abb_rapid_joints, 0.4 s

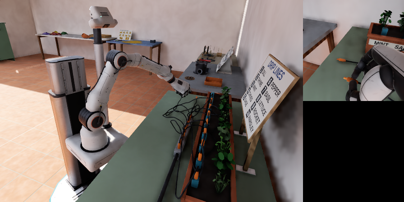R joints -85 25 90 -55 36 99, 177 760 849, -18 48 -86, 94 35 0, 0, tips 25 53 154, 26 79 156, 9 64 89, -14 60 79, -31 60 72. Torso joints 306. Base. Camera 882 -432 1420, -60 68 -43, 74 67 3
MoveAbsJ [-85.4,24.7,90.1,-54.7,35.9,98.6], vmax, fine, tool0;
g_MoveTo 0.0;
Set_thumb [24.8,52.9,154.1];
Set_index [26.2,79.3,156.5];
Set_middle [9.4,64.0,88.7];
Set_ring [-14.1,60.3,79.4];
Set_little [-31.3,59.6,72.3];
Set_torso [306.0];
Set_base [0.0,0.0,0.0];

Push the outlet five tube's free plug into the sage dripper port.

MoveAbsJ [-82.9,24.7,78.4,-43.5,49.9,67.3], vmax, fine, tool0;
Set_thumb [25.9,58.9,152.1];
Set_index [27.2,74.3,154.5];
Set_middle [9.4,64.0,88.6];
Set_ring [-14.3,60.6,78.9];
Set_little [-30.7,59.6,72.3];
Set_base [-0.2,0.2,0.0];
